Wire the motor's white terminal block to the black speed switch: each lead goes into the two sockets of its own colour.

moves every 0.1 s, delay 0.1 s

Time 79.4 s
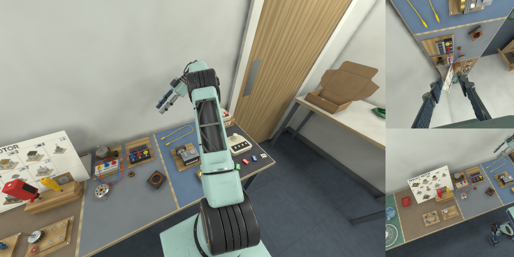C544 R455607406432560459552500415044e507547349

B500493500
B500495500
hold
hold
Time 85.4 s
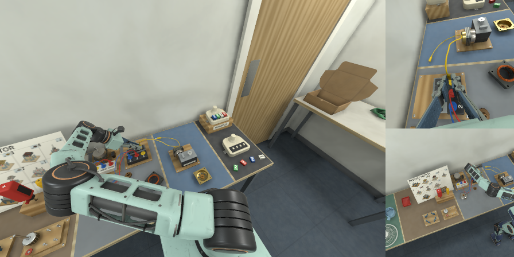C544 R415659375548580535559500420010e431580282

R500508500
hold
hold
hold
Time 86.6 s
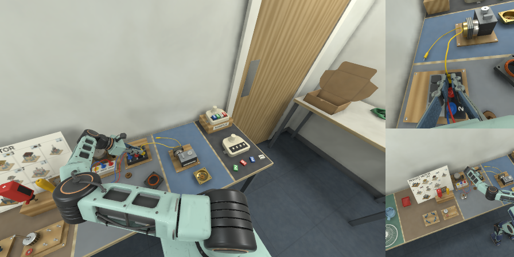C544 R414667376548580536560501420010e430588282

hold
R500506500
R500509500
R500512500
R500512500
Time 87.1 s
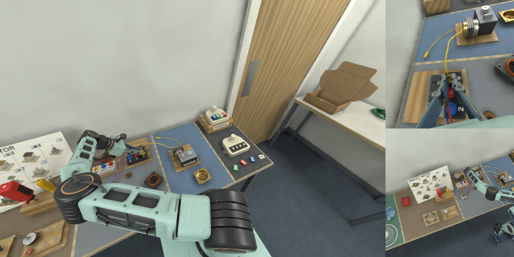C544 R414668376548580537560501420010e430589282

R500515500
R500517500
hold
R500513500
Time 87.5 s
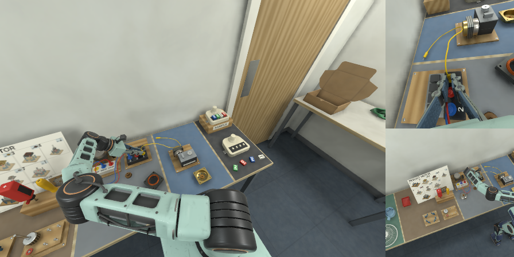C544 R414670376548579537560501420010e430590283

hold
hold
R500514500
R500515500
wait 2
R500511500
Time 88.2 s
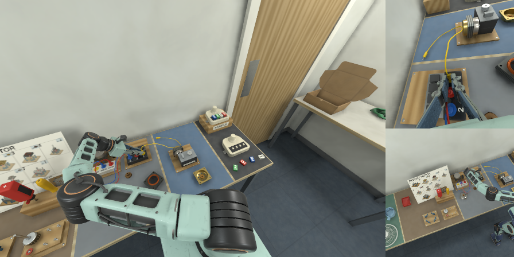C544 R414670376548579537560502420010e430590283

R500507500
R500503500
R500499500
hold
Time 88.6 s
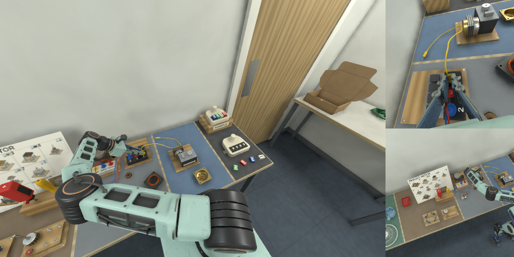C544 R415670376547580536560501420010e430589282

hold
R500499500500500499513
hold
hold
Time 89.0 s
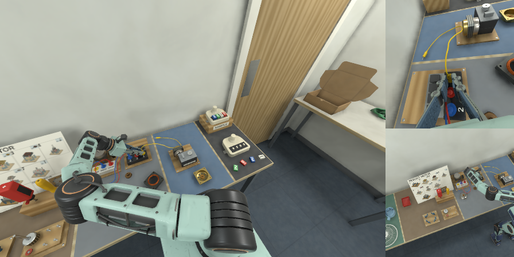C544 R415669376548580536560501420023e430589282

R499500500
hold
hold
hold
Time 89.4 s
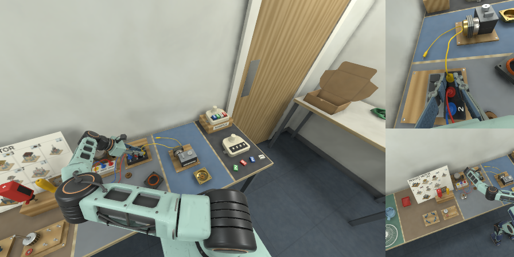C544 R415669376548580536560501420023e430589282

hold
hold
R501501500
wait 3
R499494499
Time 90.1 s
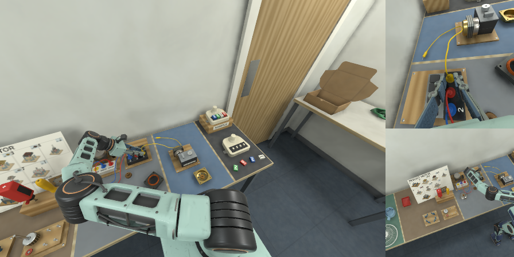C544 R415670376548580536560501420023e430589282

R498487499
R496476498500500501500
R496468497
R496458497498501503500
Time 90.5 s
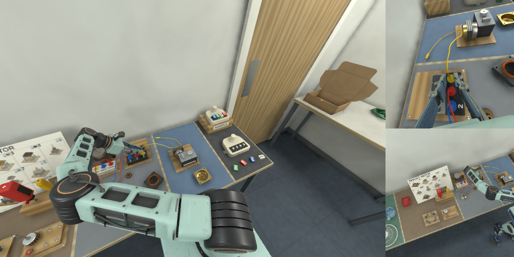C544 R413660375547580536560501420023e430583280

R497452498495503507521
R499446501491506513500
R503448503487508518500
R508461511485509524500
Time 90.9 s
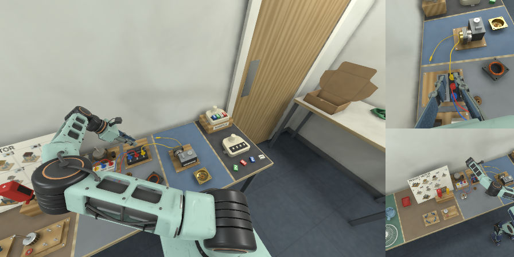C544 R413638375533592522553501415023e435562285

R515482519484510527500
R521504530485511529500
R526522537486512530500e532485557
R529532541487511531500e535498563
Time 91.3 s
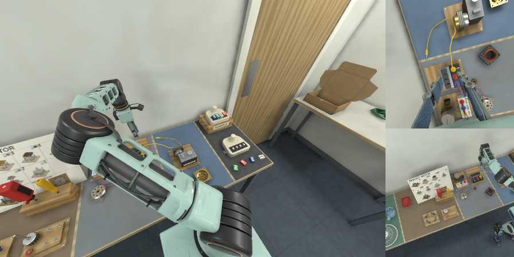C544 R421637386494600498539500408044e447548305

R530535542489511532500
R530536541491511532500
R529536540492511532500
R529538539493512532500
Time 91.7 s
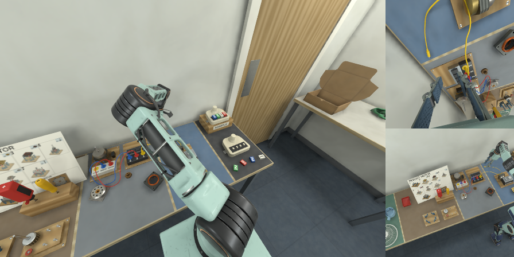C544 R434652404449585487524500403044e466555335

R528539537495511531500
R522539530497509526500
R515536520498507519500
R508528510499504511500
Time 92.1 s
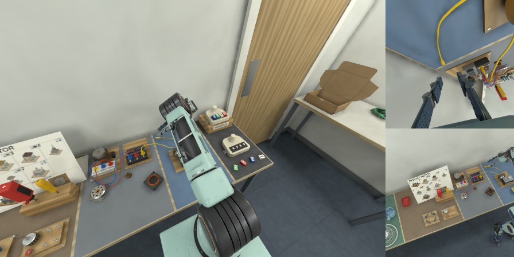C544 R443667418419559491511500401044e488575353

R503519503500502504500
R500510499
hold
hold
